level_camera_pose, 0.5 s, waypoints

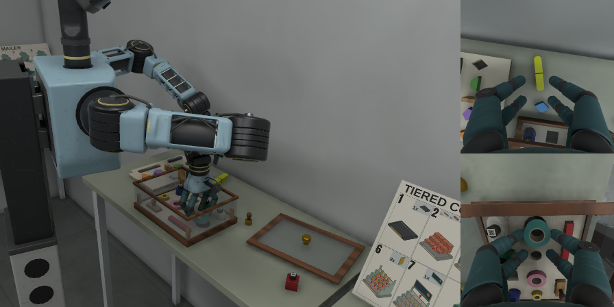R -66 656 1058, 0 100 -1, -73 -1 -69, 36, tips 19 -26 131, 19 26 131, -19 22 131, -19 -23 131. L -36 585 1319, 24 92 31, 78 0 -62, 34, tips 19 25 131, 19 -25 131, -19 -25 131, -19 26 131. Base. Camera 704, 2 40 92, 100 -4 0
R483664514500600499427499431036t500500500i500500500m500500500r500500500 L491646580524592531578500438034t500500500i500500500m500500500r500500500 B500500500

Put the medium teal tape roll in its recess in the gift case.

R483665514500600499427499431022t500502500i500495499m500499500r500501500 L499658589528584546585500447035
